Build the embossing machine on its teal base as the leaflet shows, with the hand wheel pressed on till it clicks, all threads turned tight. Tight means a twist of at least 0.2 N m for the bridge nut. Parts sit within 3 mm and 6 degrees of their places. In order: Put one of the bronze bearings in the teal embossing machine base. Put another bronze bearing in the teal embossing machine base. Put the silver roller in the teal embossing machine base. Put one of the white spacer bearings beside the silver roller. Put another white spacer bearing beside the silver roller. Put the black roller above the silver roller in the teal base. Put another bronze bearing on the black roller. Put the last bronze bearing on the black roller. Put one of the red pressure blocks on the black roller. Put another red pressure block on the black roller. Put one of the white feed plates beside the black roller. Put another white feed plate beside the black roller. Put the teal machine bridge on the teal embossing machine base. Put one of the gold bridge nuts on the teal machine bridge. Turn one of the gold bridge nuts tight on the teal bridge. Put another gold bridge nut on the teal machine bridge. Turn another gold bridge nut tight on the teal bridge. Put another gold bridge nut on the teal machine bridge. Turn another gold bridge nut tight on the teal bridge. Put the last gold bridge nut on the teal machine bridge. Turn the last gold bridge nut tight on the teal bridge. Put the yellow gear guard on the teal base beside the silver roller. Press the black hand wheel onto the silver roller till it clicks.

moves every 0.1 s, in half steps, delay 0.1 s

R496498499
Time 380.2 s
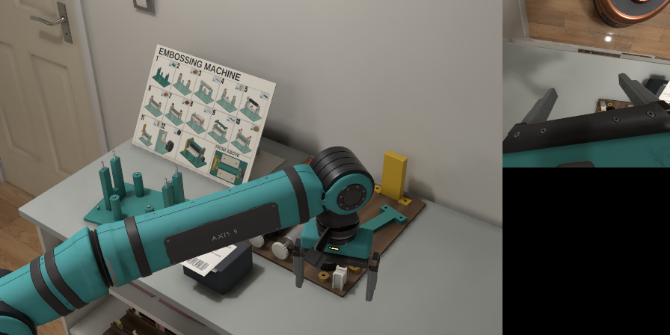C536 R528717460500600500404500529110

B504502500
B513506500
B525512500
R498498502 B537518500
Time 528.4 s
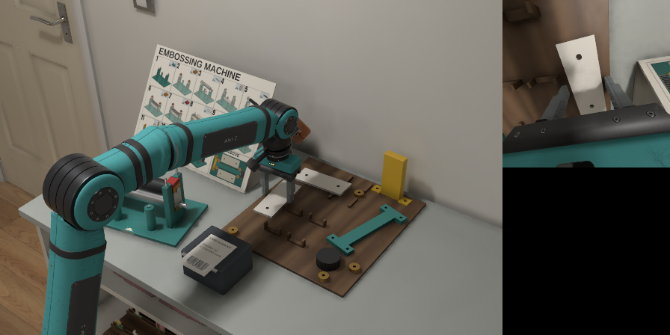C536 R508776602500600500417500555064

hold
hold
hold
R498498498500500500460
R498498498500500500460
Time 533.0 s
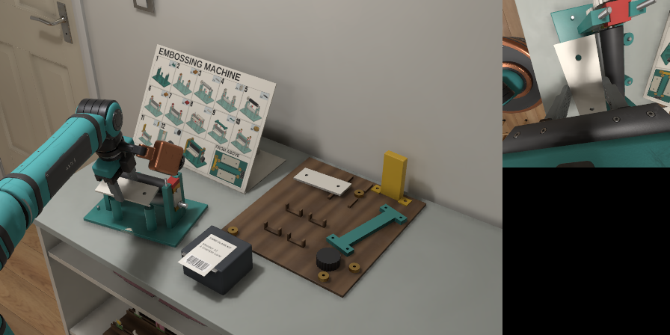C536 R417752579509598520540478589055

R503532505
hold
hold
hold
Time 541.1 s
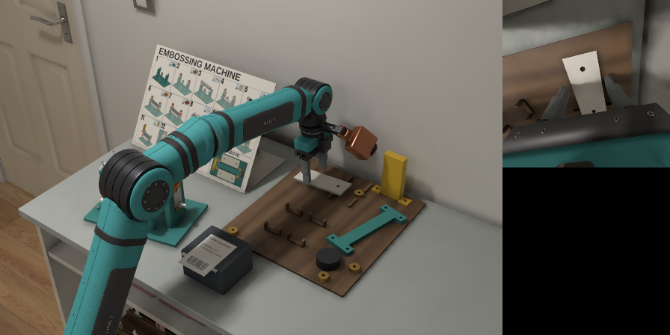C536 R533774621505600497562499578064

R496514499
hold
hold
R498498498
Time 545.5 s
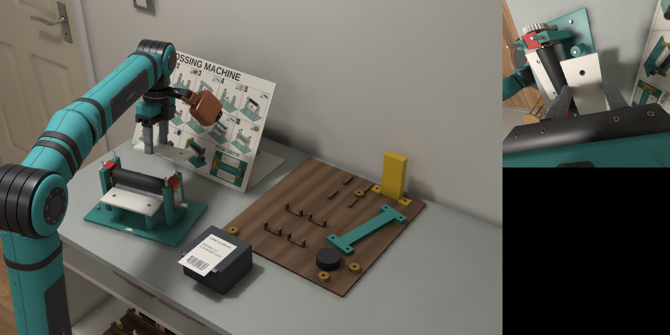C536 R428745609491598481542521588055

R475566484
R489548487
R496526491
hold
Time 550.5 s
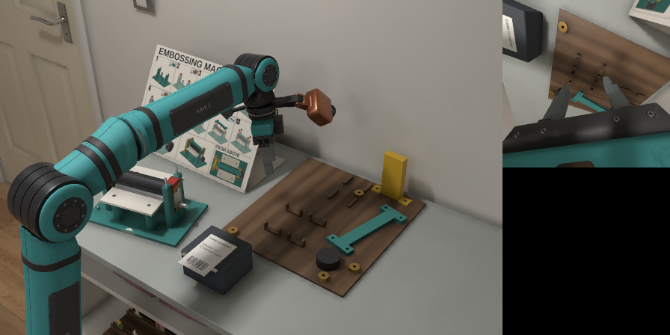C536 R506738581514598485506514599059

R637522463510456482500
R635530462512456482500
R635538464512458482500
R631546466514458485500
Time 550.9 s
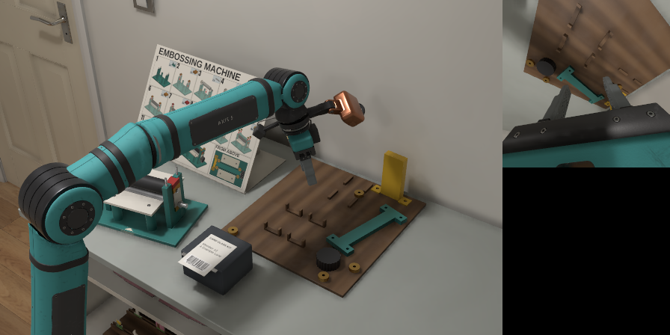C536 R532743575526597497480509598059

R624556468514458485500
R613572470515458487500
R600586475515458487500
R576594482515462489500
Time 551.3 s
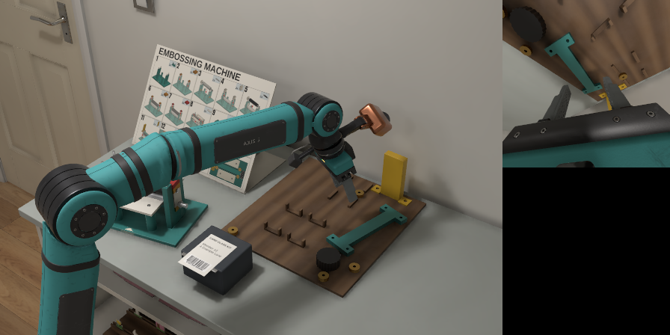C536 R552753570532594511458504591059

R552594487513466489500
R530578494510474492500
R513556497508482493500
R504530499505490497500
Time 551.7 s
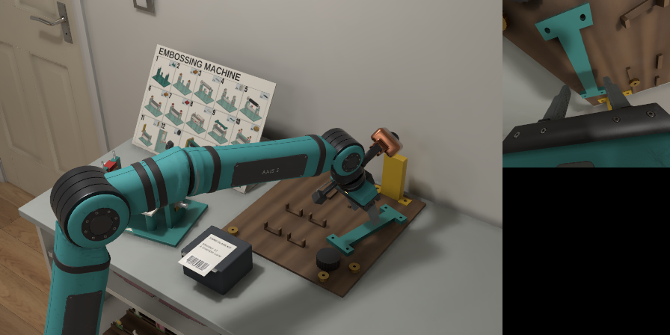C536 R561767568533591523442501581059

hold
R498502500
hold
hold
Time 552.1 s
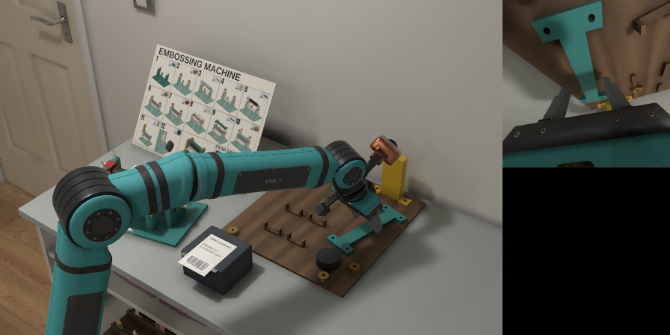C536 R561770568534591525440500580059

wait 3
R496496501
hold
hold
R498496500
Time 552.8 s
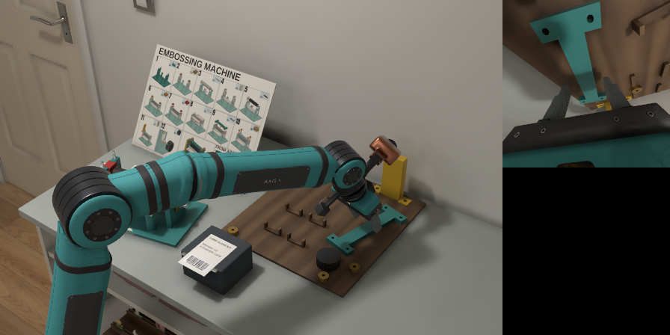C536 R561770568534591525440500580059

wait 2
R498504498500500500481
R498512498
R498522498
R498526500
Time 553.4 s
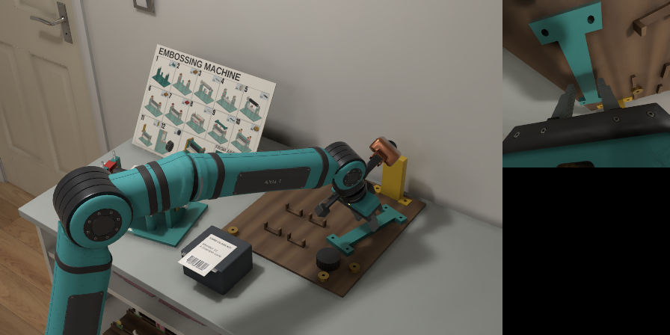C536 R561772568533591525440500580040

R498524500
R498516500
R498508500
hold
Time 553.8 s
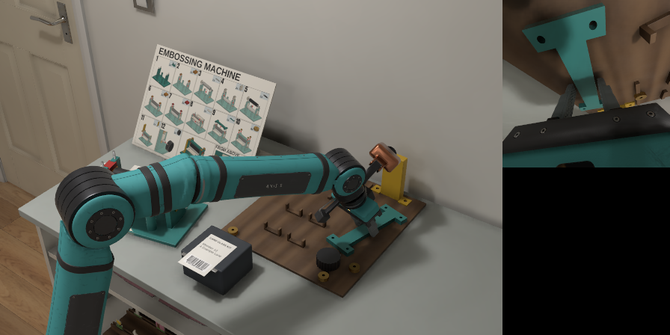C536 R561776568533591525440500580040

hold
hold
R498498498500500498460
hold
hold
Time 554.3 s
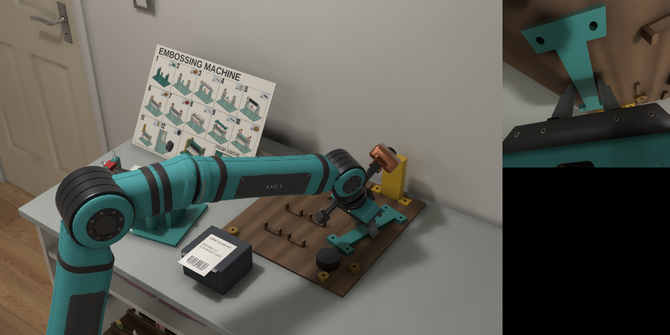C536 R561776568534591525440500580040

hold
hold
hold
R496494499
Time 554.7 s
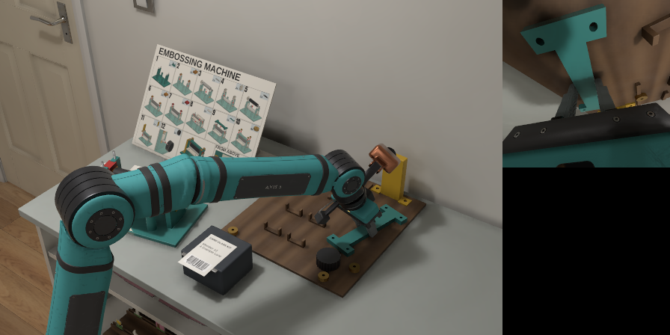C536 R561776568534591525440500580032

R496484499
R494468501500502500500
R481442502500508500500
R464420504500516500500
R432406510500522500500
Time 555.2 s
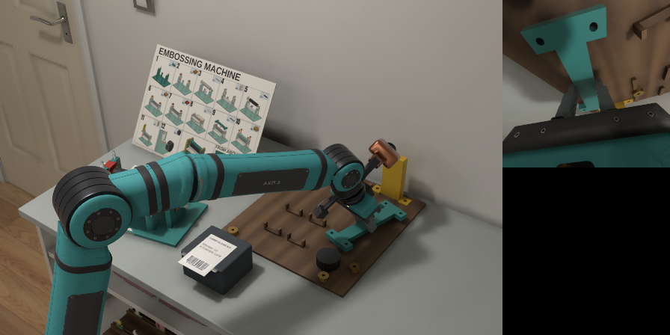C536 R559770569535591524443500582032

R407406514500526500500
R387414518500528500500
R377424520500528500500
R370434520500528500500
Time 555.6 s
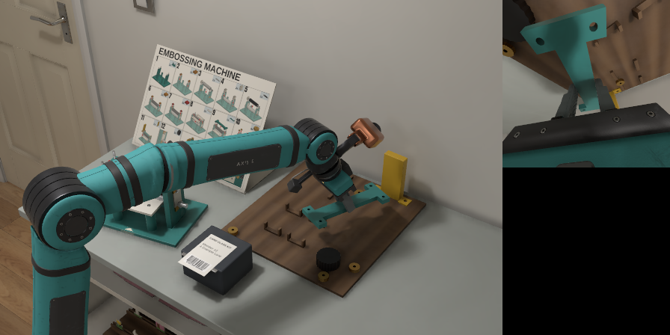C536 R543756571538591518456500590032

R366440521500528500500
R364446521500528500500
R364450521500530500500
R362454523500530500500
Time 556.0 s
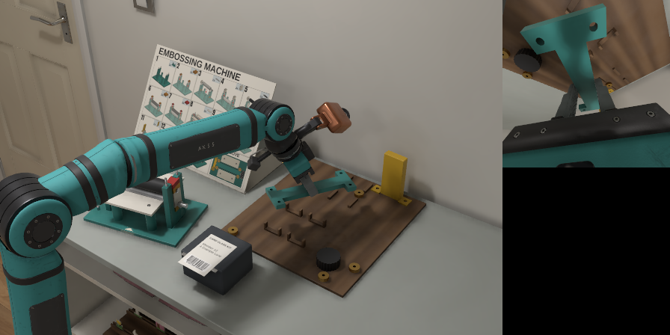C536 R521747575540591512471500596032

R362456523500530500500
R360458522500528500500
R358462522500528500500
R357464524500528500500
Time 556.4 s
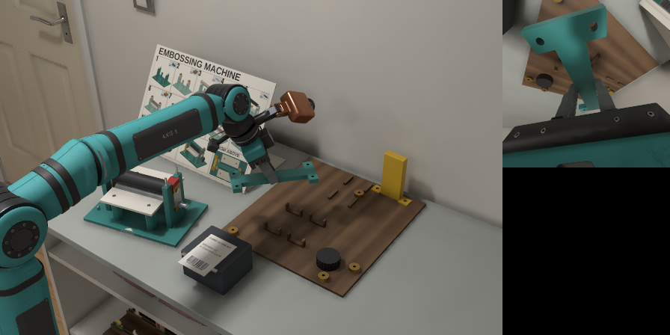C536 R499741579542590505488500599032

R357468524500530500500
R357470524500530502500
R356472523500530502500
R356474523500528502500
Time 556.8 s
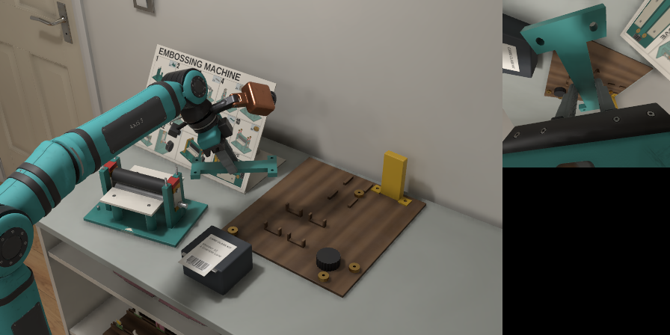C536 R476736583543590498505500600032

R356476523500528500500
R356478523500528500500
R355482525500530502500
R353486525502530502500
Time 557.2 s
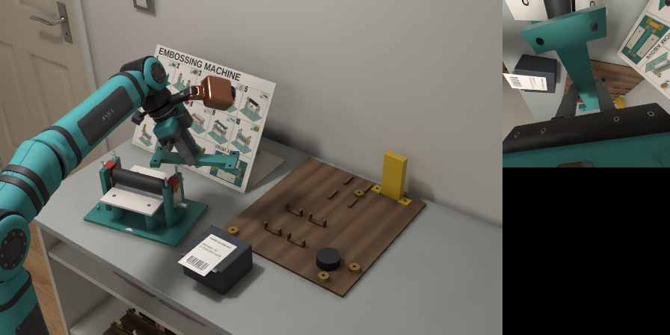C536 R456733586543590492519500598032

R355492525502528502500
R364500523500526502500
R379508518499524504500
R411516515499518504500
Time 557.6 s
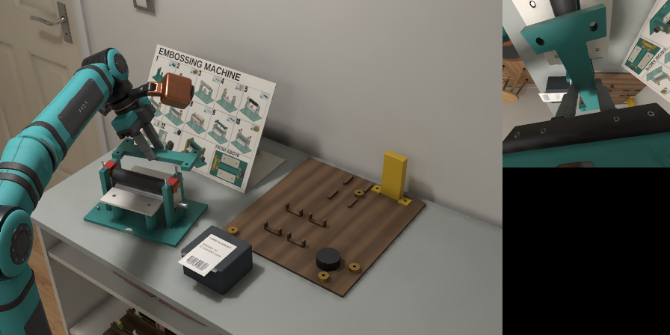C536 R431732591540590485536499593032

R443520508500512502500
R470514504500506502500
R487508501
hold
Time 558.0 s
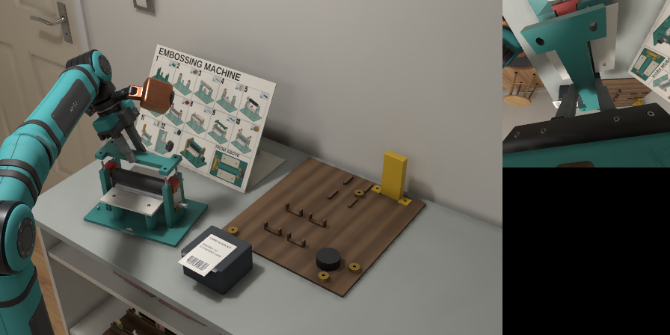C536 R423735592538591483541499591032

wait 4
R500498498
hold
hold
R501506496498502500500
R501514496
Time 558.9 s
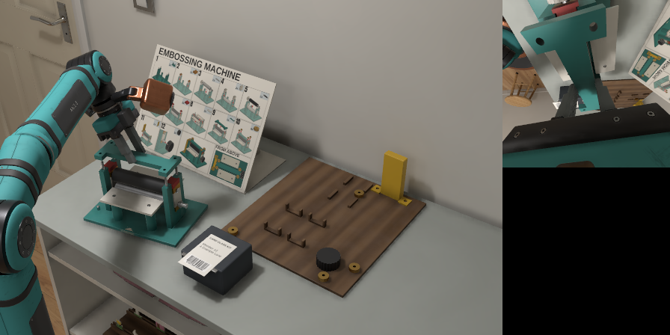C536 R423736592538591483541500591032

R500516498
R500512498
R500508498
R500508498
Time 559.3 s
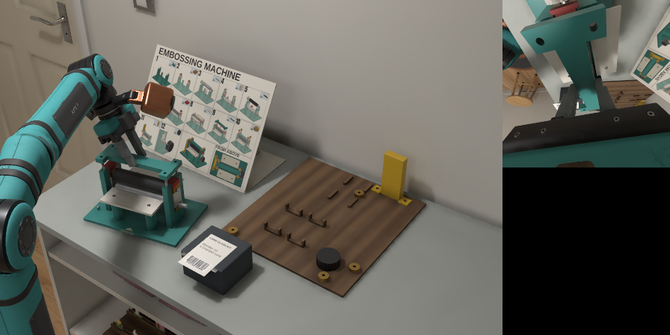C536 R424738592538591482542501591032

R498512498
R498514498
R498518498
R500518498
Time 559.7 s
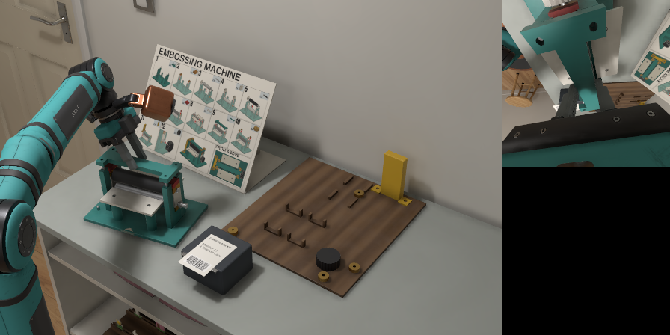C536 R423741592538591482542501591032

R500516500
R500512500
hold
R498504498
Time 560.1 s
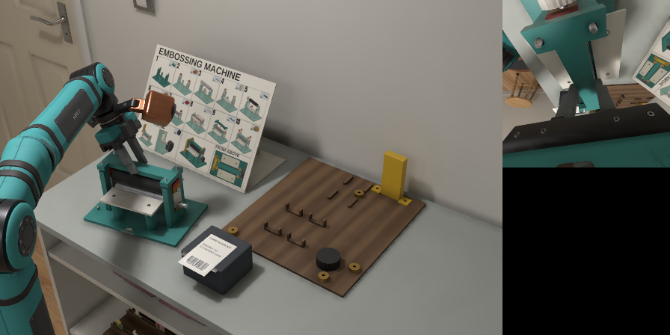C536 R424744592538591482542501591032

hold
hold
hold
R500500498500500500510
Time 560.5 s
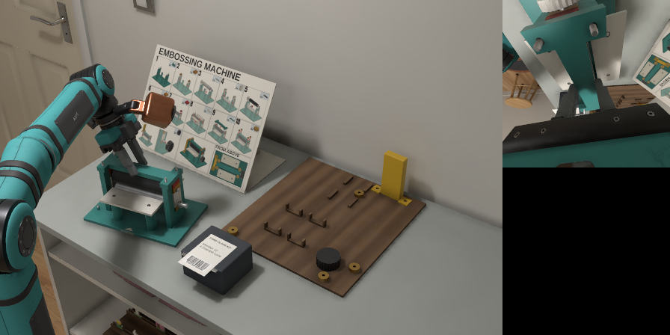C536 R423744592538591482542500591032

R500500498500500500507
hold
hold
R500496498
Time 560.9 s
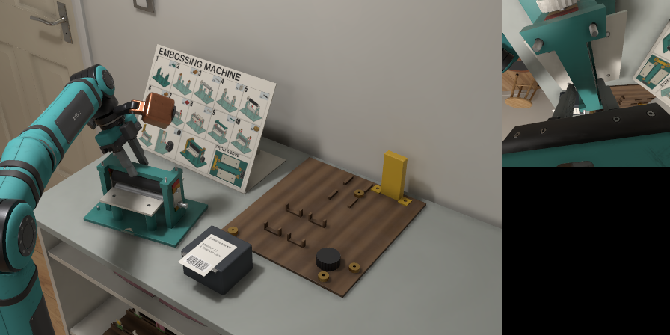C536 R423745592538591482542500591039

R500484498
R500472498500498500500
R509454496502486502500
R525444491503470505500
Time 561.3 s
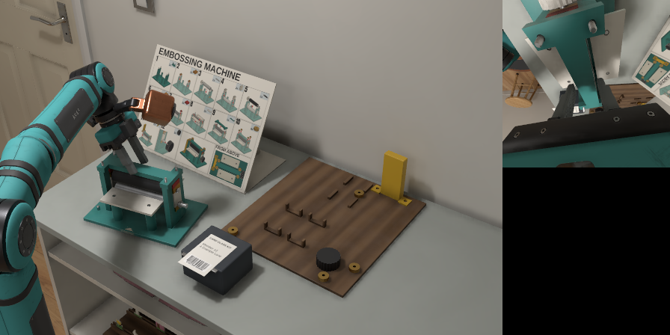C536 R424742592538591482542501591039

R556446480504446511500
R585456470503424515500
R605472460502410517500
R614486458502404519500
